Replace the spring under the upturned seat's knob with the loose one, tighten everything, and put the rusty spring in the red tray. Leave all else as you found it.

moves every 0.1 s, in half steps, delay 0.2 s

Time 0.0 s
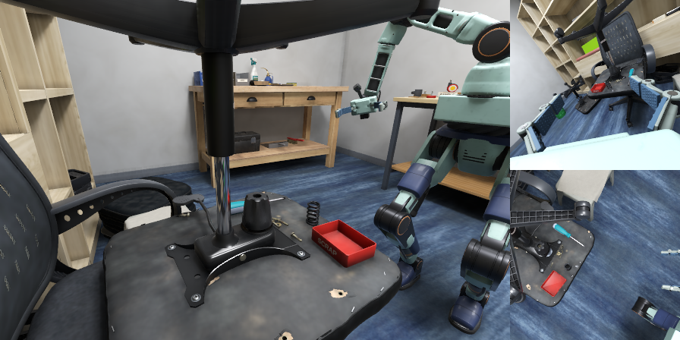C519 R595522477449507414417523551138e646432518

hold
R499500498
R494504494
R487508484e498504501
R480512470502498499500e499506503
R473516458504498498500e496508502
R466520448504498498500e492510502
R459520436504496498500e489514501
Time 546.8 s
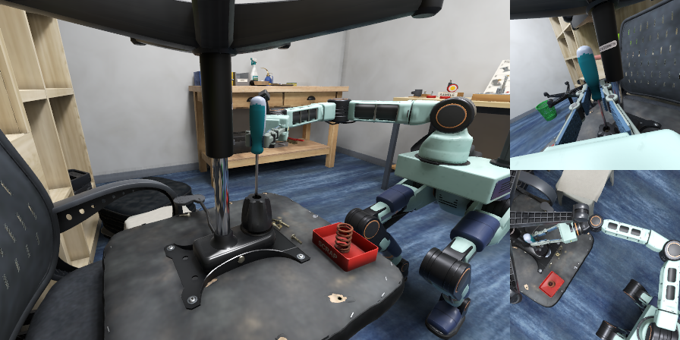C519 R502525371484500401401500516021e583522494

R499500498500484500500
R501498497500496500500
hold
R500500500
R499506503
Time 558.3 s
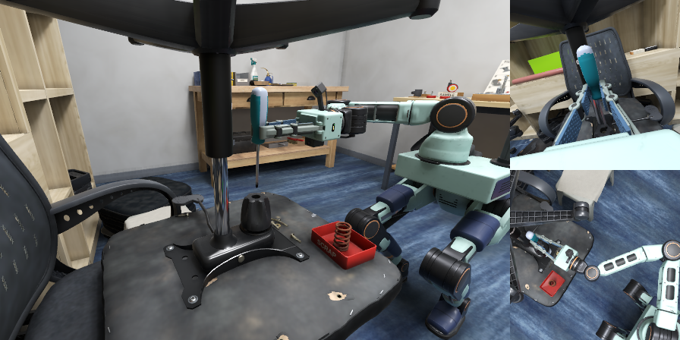C519 R505521376413503450450500587022e584521497

R501562549516504471500
R504566541515502469500
R504566538517500468500
R501564536517500468500
R501558531517500468500
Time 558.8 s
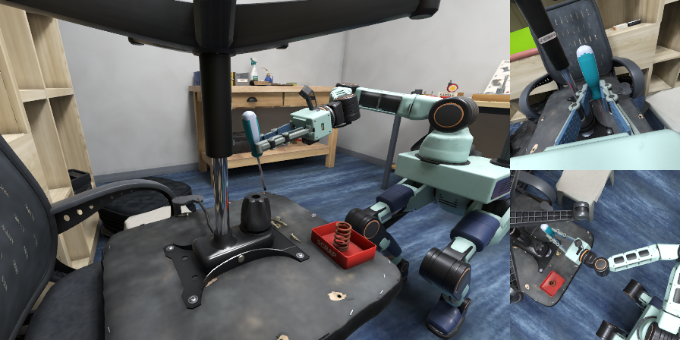C519 R504534392415530457455500589022e593506505

R501552527517502468500e505432475
R500548521517502468500
R498546517514500467500
R497540515515500469500
R495538512515500469500
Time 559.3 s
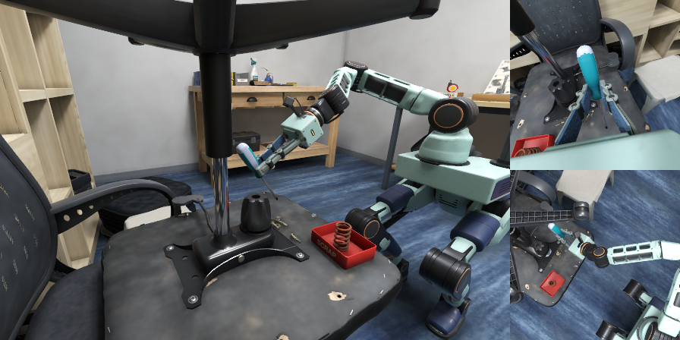C519 R504550400428560465455499589022e595487500

R495536507515502469500
R495536507515502469500e464510458
R493534504517500468500
R493534504515500469500
R495534503515500469500
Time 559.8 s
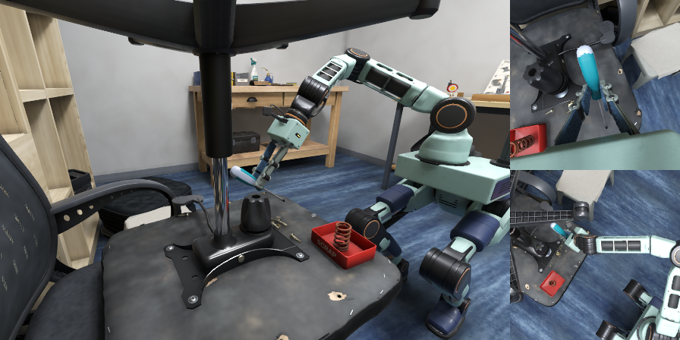C519 R503561403450583475455500590022e589481489

R493534504516502471500
R492534502516502471500
R492532502516500471500
R494530501514500475500
R493526499512500480500
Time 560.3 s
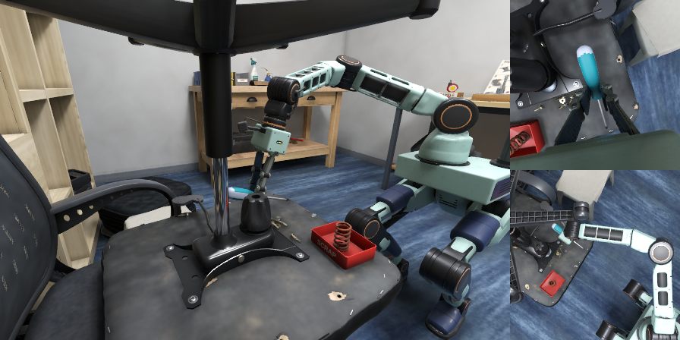C519 R501570404477597489456500590022e578489474

R493522499509500486500
R497516499506500490500
R500506500
R500504500502500499524
hold
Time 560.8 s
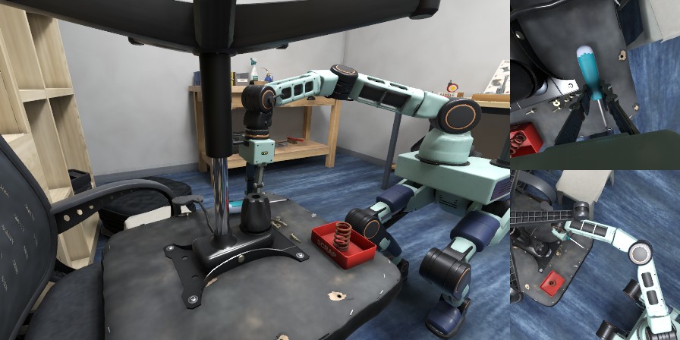C519 R499577404496600498455500589022e571496460

hold
hold
hold
hold
hold
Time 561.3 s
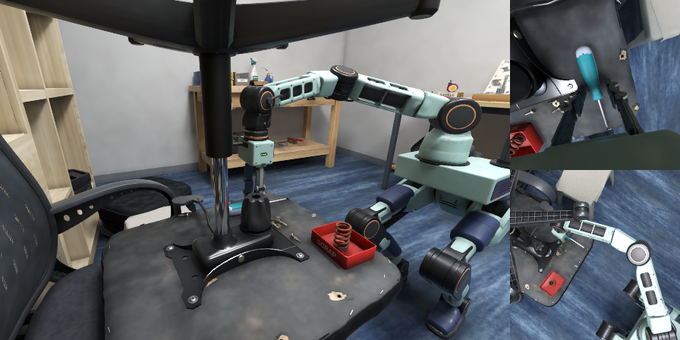C519 R499578404497600499455500589046e570497459

hold
R500488500497500506500
R500474500493500513500
R501458502489500522500
R506452503484500526531
R519448510484500529500e548454583
R528452515485500528500e556456584
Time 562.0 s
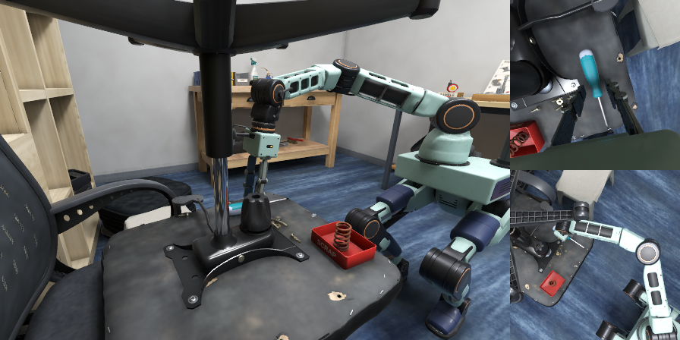C519 R500571404484598493455499589046e574491466

R540454520484500529500
R546460523484500529500
R552460525484500529500
R550460521485498528500
R549460524485498528500e584472560
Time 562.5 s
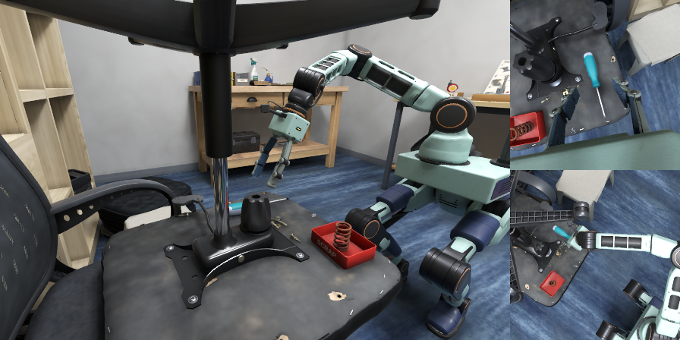C519 R509558409456588479456499590077e591478489

R549462524485498528500e583484558
R543466521485500524500
R535472515488500520500
R526480511492500515500
R517486507494498510500
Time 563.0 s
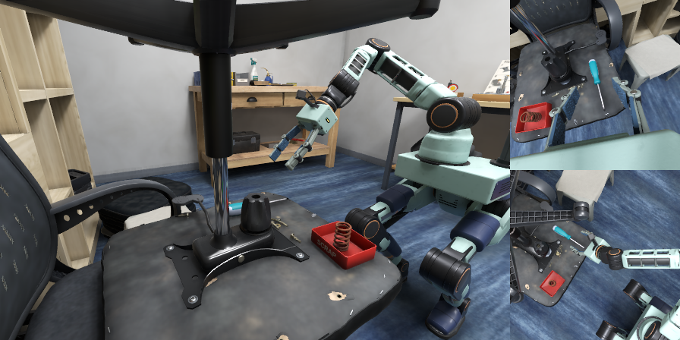C519 R522547415436570469456500590077e614470504

R507492505
hold
hold
hold
hold
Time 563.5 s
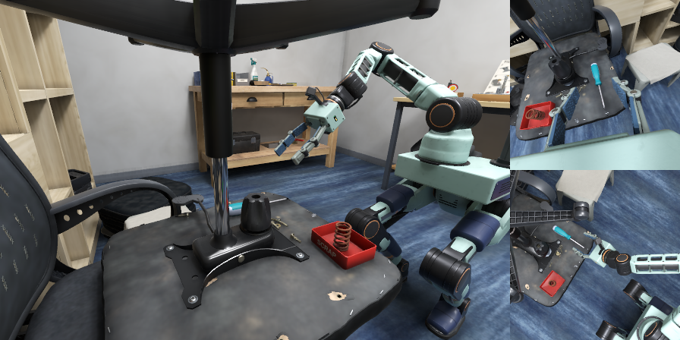C519 R525544416431564466455500589077e621472510

hold
hold
hold
hold
hold
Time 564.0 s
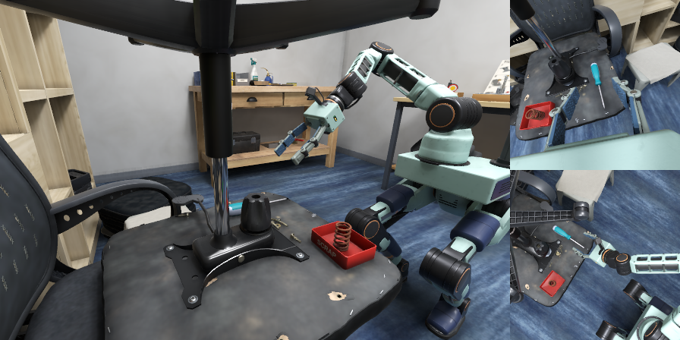C519 R525545416432564466455500589077e621472509

hold
hold
hold
hold
hold
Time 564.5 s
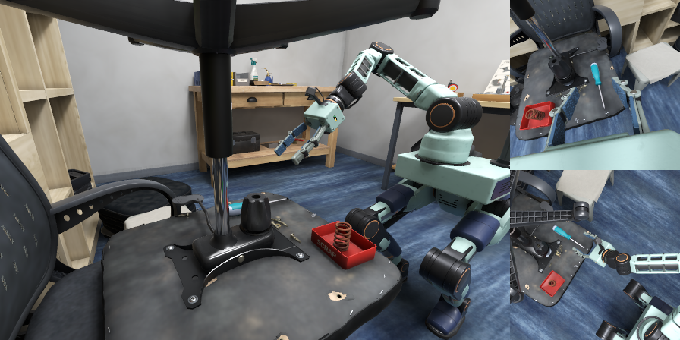C519 R525545416432564466455500589077e621472509

done
